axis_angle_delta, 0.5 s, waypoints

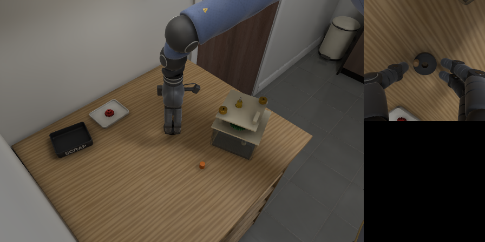R 802 -60 47, 0 1 -100, -66 75 0, 67, tips 0 -46 177, 15 44 178, -15 44 178. Base. Camera 386 428 754, 41 -53 -74, -77 -63 3

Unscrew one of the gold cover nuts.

position: -3.4 -2.6 10.5; rotation: 0.00 0.01 -1.00 31.5; gripper: 6.8; thumb: 0.0 0.0 0.0; index: 0.0 0.0 0.0; middle: 0.0 0.0 0.0
base: 0.0 0.0 0.0
